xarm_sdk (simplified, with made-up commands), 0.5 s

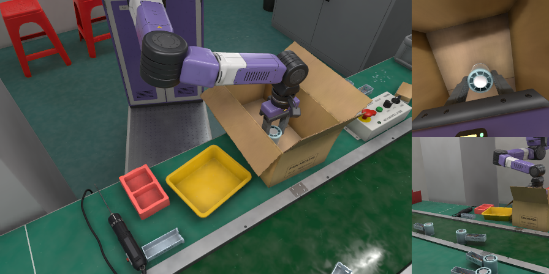R 657 369 64, 0 0 -100, 35 -94 0, 56. Camera 1284 59 802, -65 9 -75, 13 99 0
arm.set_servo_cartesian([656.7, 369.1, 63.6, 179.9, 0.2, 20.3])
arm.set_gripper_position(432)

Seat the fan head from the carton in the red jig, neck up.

arm.set_servo_cartesian([656.5, 369.1, 60.8, 179.9, 0.2, 20.2])
arm.set_gripper_position(602)
